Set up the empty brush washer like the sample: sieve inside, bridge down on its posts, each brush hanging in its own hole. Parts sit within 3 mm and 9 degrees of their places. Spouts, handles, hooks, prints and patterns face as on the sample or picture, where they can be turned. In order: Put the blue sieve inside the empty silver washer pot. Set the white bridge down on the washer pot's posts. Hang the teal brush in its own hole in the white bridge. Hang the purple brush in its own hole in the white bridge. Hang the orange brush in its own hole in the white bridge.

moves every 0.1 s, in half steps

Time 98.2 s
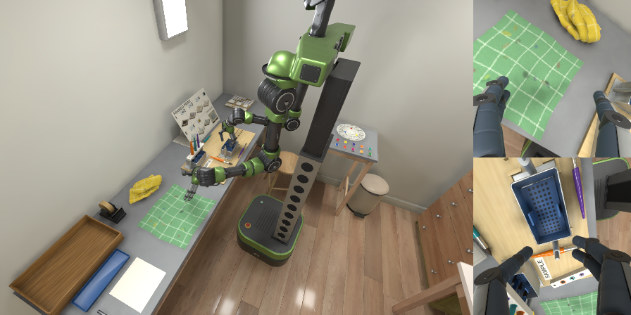C544 R495747538495599490579498439061t500461645i512539647m488538647e596705547 L448742439451587509494487599126t500575645i512426647m488426647e553705455

R469522370469580518500
R480532367468584520500
R491536368466588519500
R499540369466588519500
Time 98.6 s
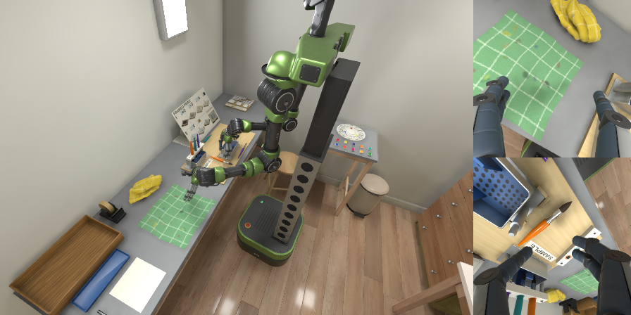C544 R490752516478595479545491411061t500461645i512539647m488538647e590704544 L447742439451587509494487599126t500575645i512426647m488426647e553705455

R503540374468586520500
R507538385471580517500
R507528410478564513500
R506520438484546510500
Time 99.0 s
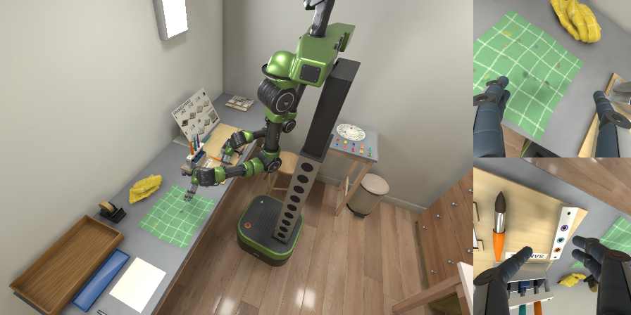C544 R490758497460589478504478403061t500461645i512539647m488538647e586703539 L447743439451587509494487599126t500575645i512426647m488426647e553705455

R505510464490526506500
R505504482494514504500
R504500493
hold
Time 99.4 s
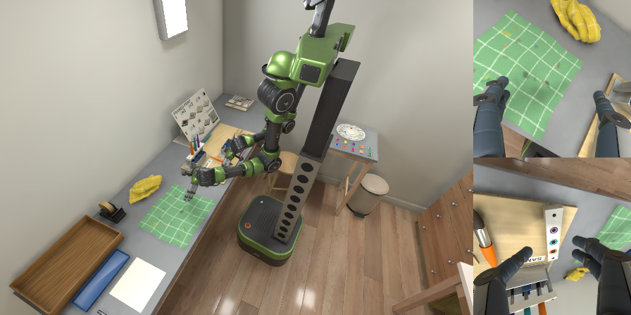C544 R490759492455587479493474404061t500461645i512539647m488538647e585703537 L447742439451587509494487599126t500575645i512426647m488426647e553705455

hold
hold
hold
R493502496504502496500t500505500i500495500m500495500
R480504495511502488500
